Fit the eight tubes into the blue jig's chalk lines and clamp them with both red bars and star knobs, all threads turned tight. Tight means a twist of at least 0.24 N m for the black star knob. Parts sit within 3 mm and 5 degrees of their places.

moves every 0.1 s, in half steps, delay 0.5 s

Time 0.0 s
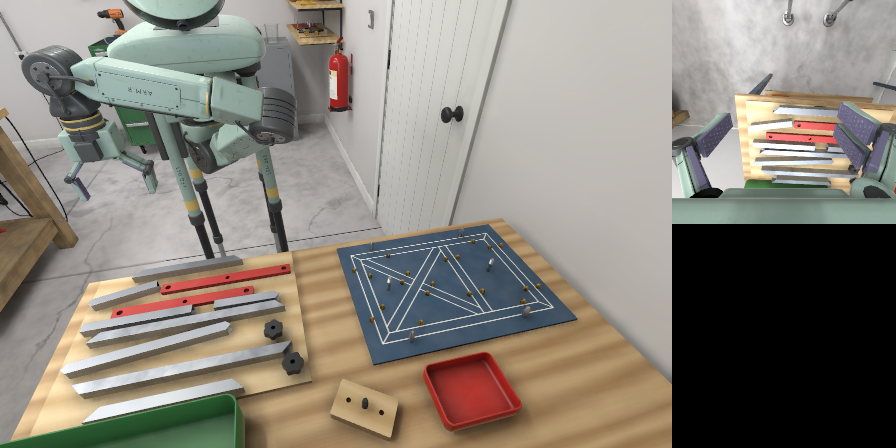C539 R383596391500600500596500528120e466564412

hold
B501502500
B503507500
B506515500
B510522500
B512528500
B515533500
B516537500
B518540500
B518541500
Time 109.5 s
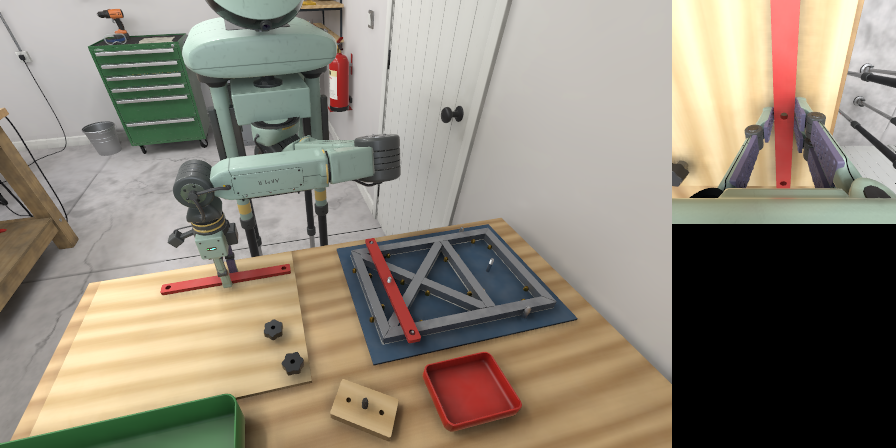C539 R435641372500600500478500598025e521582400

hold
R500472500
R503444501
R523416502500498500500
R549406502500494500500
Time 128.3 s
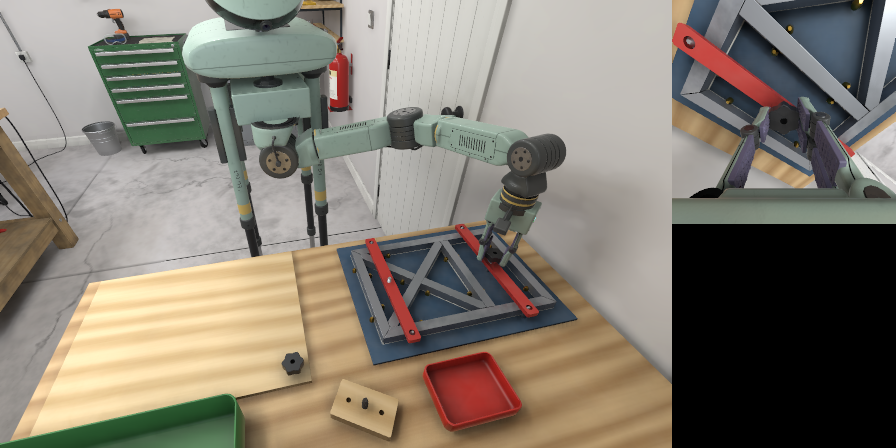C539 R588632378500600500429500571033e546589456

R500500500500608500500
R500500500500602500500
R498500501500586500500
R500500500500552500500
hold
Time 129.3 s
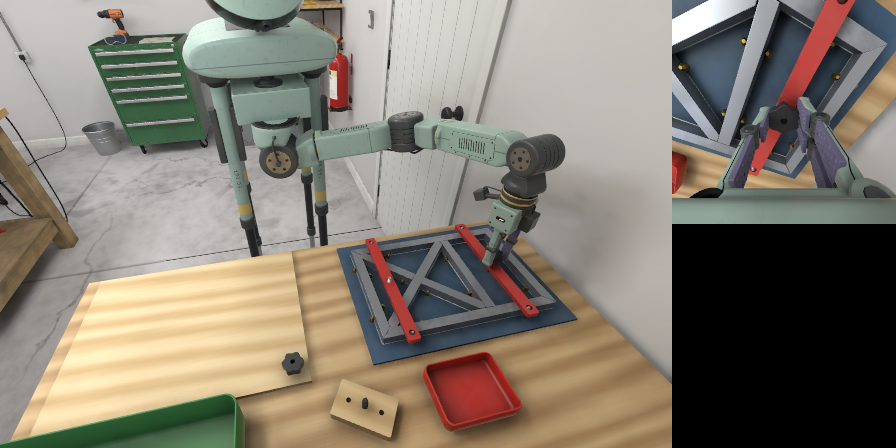C539 R588632378500600500580500560033e547591456

hold
R500500500500494500500
R500500500500472500500
R500500500500446500500
R500500500500418500500
R500500500500398500500
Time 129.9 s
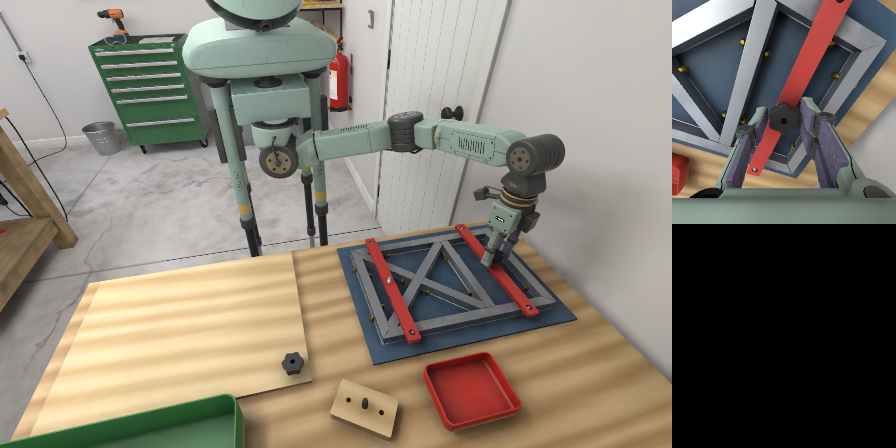C539 R588632378500600500580500559045e547591456

R498500501500390500500e499500503
R498500501500388500500
R500500500500386500500
R502500499499386498500
R500500500499386498500
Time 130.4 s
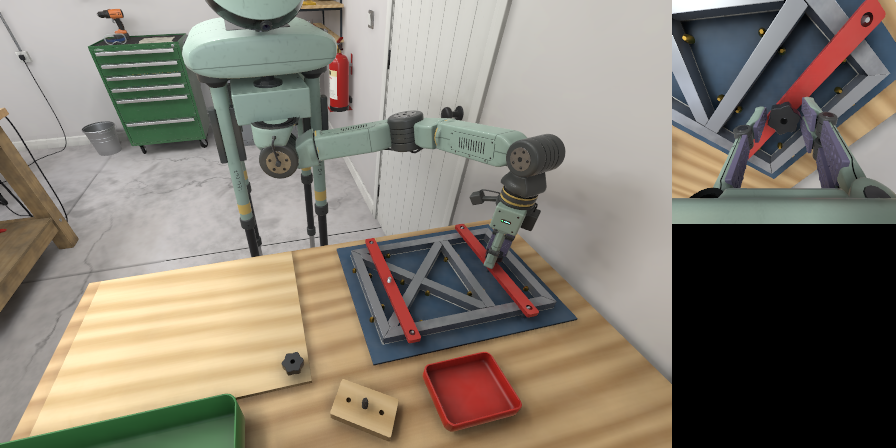C539 R588632378500600500554500584045e547591456

R500500500500390500500
R500500500498386501500
R500500500498388501500
R501500502500386500500
R500500500500388500500
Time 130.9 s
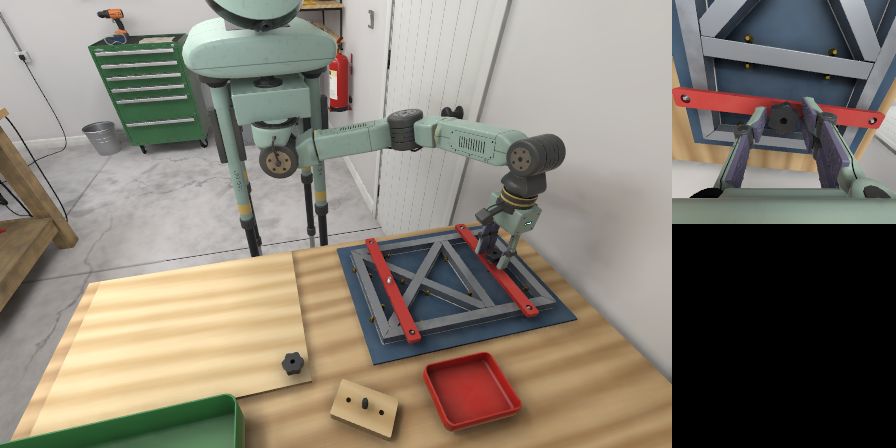C539 R588632378500600500456500590045e546590456

R499500498500390500500
R500500500500388500500e500498500
R500500500500388500500
R500500500500388500500
R500500500500386500500
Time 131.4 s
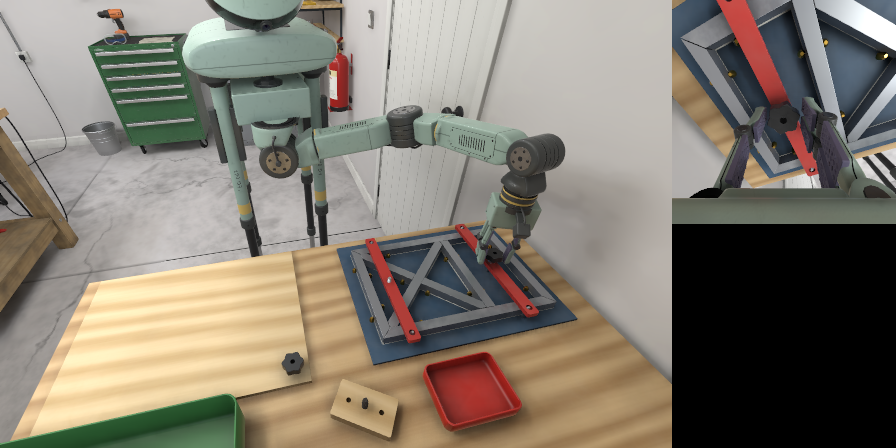C539 R588632378500600500400500509045e546588456

R501500502500390500500
R500500500500388500500
R500500500500388500500
R500500500500388500500
R500500500500386500500
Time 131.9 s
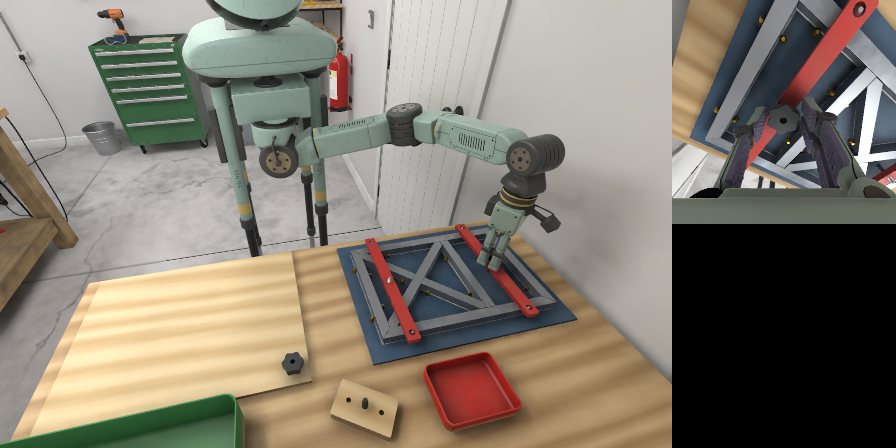C539 R588632378500600500440500420045e546586456

R500500500500386500500
R500500500500394500484
R500498500500426500500
R500500500500464500500
R500500500500518500500
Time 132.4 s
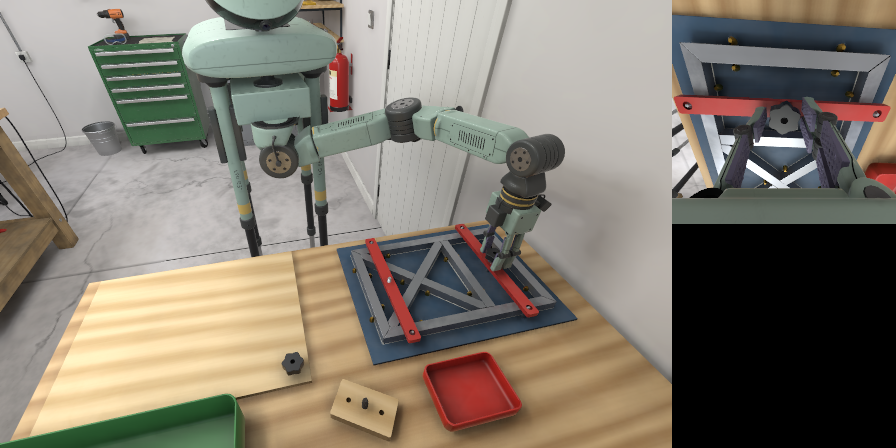C539 R588632378500600500536500407045e545583457

R498502501500564500500
R498500501500592500500
R498500501501602502493
R498500501500606500504
R498500501500606500500
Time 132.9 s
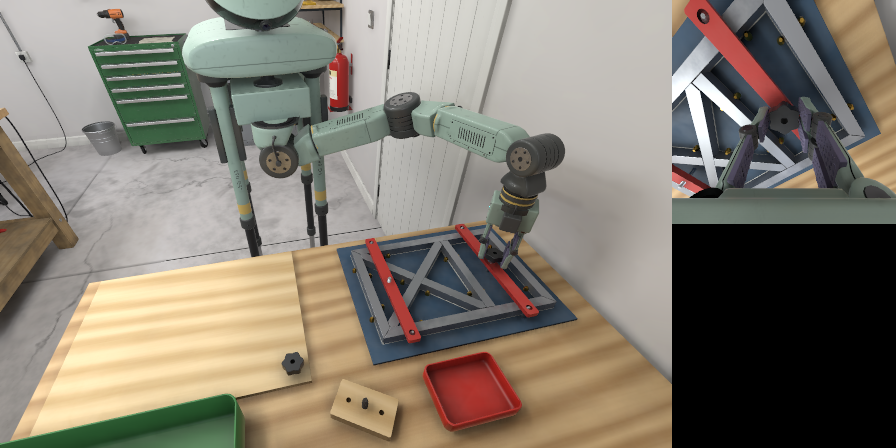C539 R589632378500600500590500457035e544580456

R498500501501608502500
R498500501501606502500
R498500501500606500500
R498500501500608500500
R498500501500608500500
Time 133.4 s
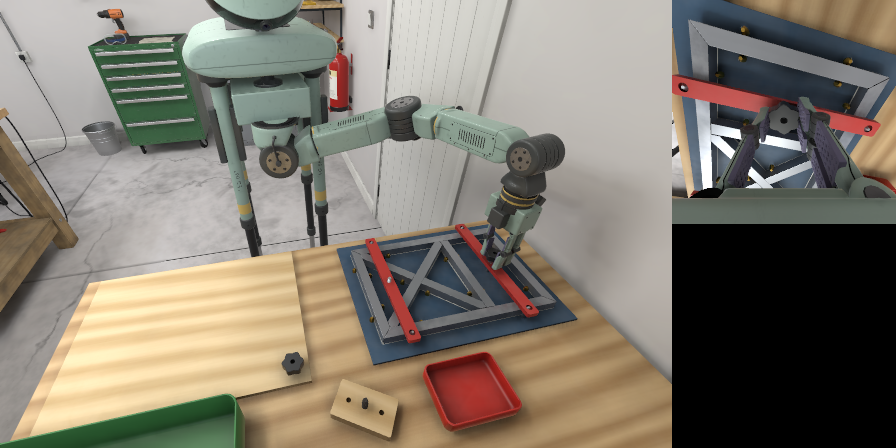C539 R588632378500600500535499406034e545583457

R498500501502606499500
R498500501502606499500
R498500501500606500500
R500500500500608500500
R498500501502604499500
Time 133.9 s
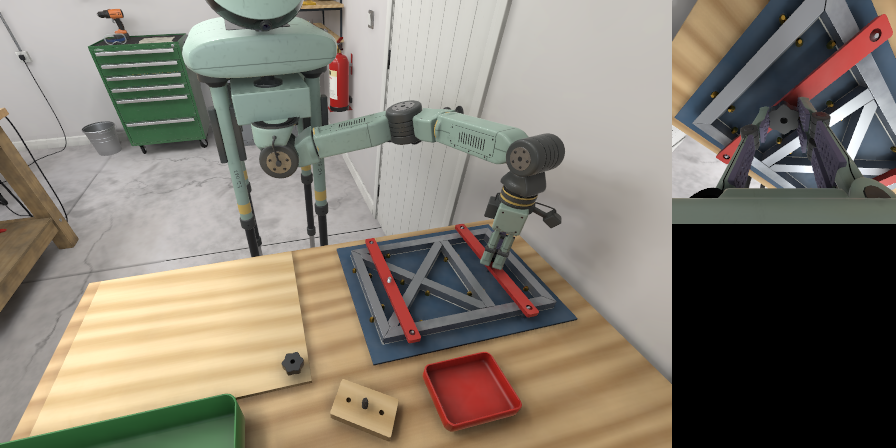C539 R588632378500600500443500418034e545585457

R498500501500606500500
R498500501500608500500
R498500501500606500500
R498500501500606500500
R498500501500606500500
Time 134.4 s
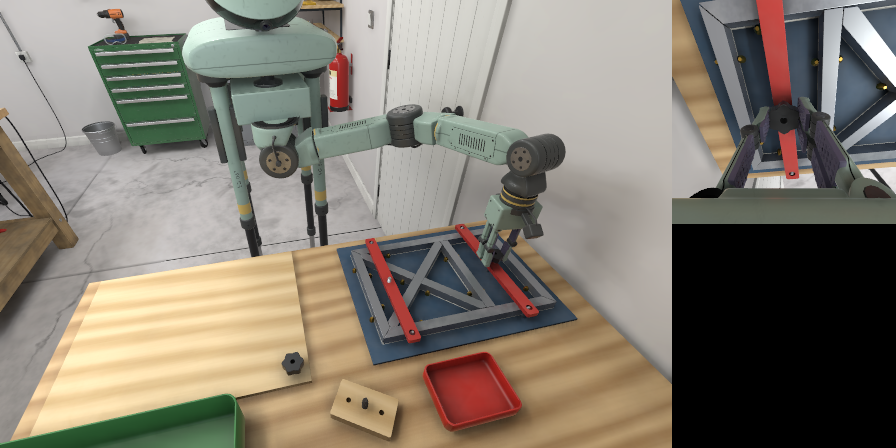C539 R588632378500600500400500500034e546588456

R498500501500606500500
R498500501500606500500
R498500501500606500500
R498500501500608500500
R498500501500604500500
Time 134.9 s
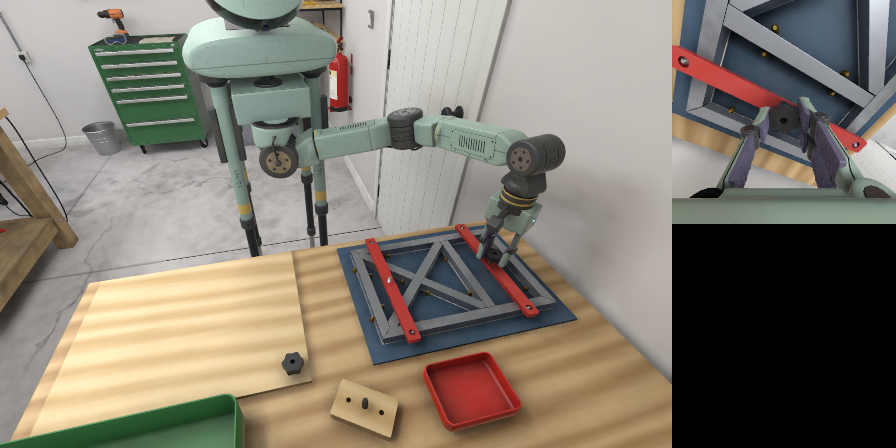C539 R589632378500600500443500582033e546589456

R498500501500598500500
R498500501500588500500
R498498501500554500500
hold
hold
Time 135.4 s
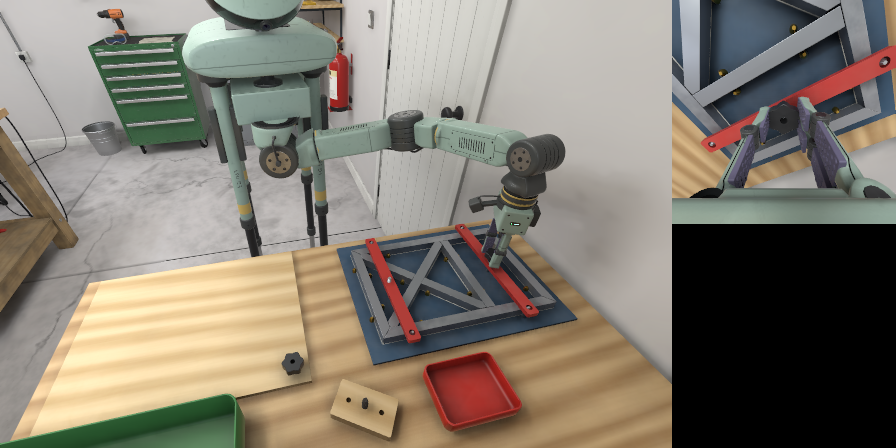C539 R589632378500600500536500593033e547591456

R498498501500500500500
hold
R498498501500500500511
hold
hold
